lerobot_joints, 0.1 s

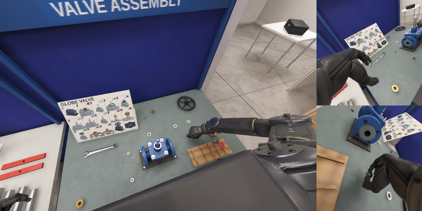R joints 25 64 -80 80 135 -24 -103, 337 -335 44, 0 -1 -100, 42 91 -1, 6, tips 15 25 90, 15 51 91, 5 37 56, -8 34 51, -18 33 46. L joints -54 36 51 106 107 -71 -51, 225 443 260, 0 -40 -92, -93 34 -14, 47, tips 13 -10 104, 20 -69 105, 5 -69 105, -8 -34 55, -18 -33 50. Torso joints 941. Base. Head -18 53. Camera 121 -23 803, 57 -19 -80, -31 -95 0
{"right_j1.pos": 24.8, "right_j2.pos": 64.2, "right_j3.pos": -79.6, "right_j4.pos": 79.7, "right_j5.pos": 135.2, "right_j6.pos": -23.8, "right_j7.pos": -102.8, "right_grip.pos": 8, "right_thumb_x.pos": 14.8, "right_thumb_y.pos": 25.3, "right_thumb_z.pos": 90.2, "right_index_x.pos": 15.4, "right_index_y.pos": 51.2, "right_index_z.pos": 91.2, "right_middle_x.pos": 4.9, "right_middle_y.pos": 36.8, "right_middle_z.pos": 56.4, "right_ring_x.pos": -8.1, "right_ring_y.pos": 33.9, "right_ring_z.pos": 50.9, "right_little_x.pos": -17.5, "right_little_y.pos": 32.6, "right_little_z.pos": 46.0, "left_j1.pos": -53.5, "left_j2.pos": 35.8, "left_j3.pos": 50.7, "left_j4.pos": 106.3, "left_j5.pos": 107.1, "left_j6.pos": -70.9, "left_j7.pos": -51.4, "left_grip.pos": 58, "left_thumb_x.pos": 12.6, "left_thumb_y.pos": -9.6, "left_thumb_z.pos": 104.4, "left_index_x.pos": 19.6, "left_index_y.pos": -68.9, "left_index_z.pos": 105.4, "left_middle_x.pos": 5.4, "left_middle_y.pos": -68.6, "left_middle_z.pos": 105.5, "left_ring_x.pos": -8.0, "left_ring_y.pos": -34.0, "left_ring_z.pos": 55.2, "left_little_x.pos": -18.2, "left_little_y.pos": -32.8, "left_little_z.pos": 49.7, "t1.pos": 941.2, "forward.pos": 0.0, "left.pos": 0.0, "turn_left.pos": 0.0, "pan.pos": -18.2, "tilt.pos": 52.9}

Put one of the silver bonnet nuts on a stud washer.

{"right_j1.pos": 37.9, "right_j2.pos": 69.8, "right_j3.pos": -91.6, "right_j4.pos": 94.9, "right_j5.pos": 120.9, "right_j6.pos": -18.9, "right_j7.pos": -81.9, "right_grip.pos": 0, "right_thumb_x.pos": 15.2, "right_thumb_y.pos": 28.8, "right_thumb_z.pos": 89.1, "right_index_x.pos": 16.0, "right_index_y.pos": 48.0, "right_index_z.pos": 89.8, "right_middle_x.pos": 4.9, "right_middle_y.pos": 36.7, "right_middle_z.pos": 55.3, "right_ring_x.pos": -8.9, "right_ring_y.pos": 34.0, "right_ring_z.pos": 50.3, "right_little_x.pos": -17.3, "right_little_y.pos": 32.5, "right_little_z.pos": 46.0, "left_j1.pos": -53.5, "left_j2.pos": 35.8, "left_j3.pos": 50.7, "left_j4.pos": 106.2, "left_j5.pos": 107.1, "left_j6.pos": -70.9, "left_j7.pos": -51.4, "left_grip.pos": 57, "left_thumb_x.pos": 12.5, "left_thumb_y.pos": -8.9, "left_thumb_z.pos": 104.1, "left_index_x.pos": 19.6, "left_index_y.pos": -68.7, "left_index_z.pos": 105.4, "left_middle_x.pos": 5.4, "left_middle_y.pos": -68.4, "left_middle_z.pos": 105.5, "left_ring_x.pos": -8.0, "left_ring_y.pos": -33.9, "left_ring_z.pos": 55.6, "left_little_x.pos": -17.4, "left_little_y.pos": -32.4, "left_little_z.pos": 50.1, "t1.pos": 941.2, "forward.pos": -0.1, "left.pos": 0.0, "turn_left.pos": 0.0, "pan.pos": -18.2, "tilt.pos": 52.9}
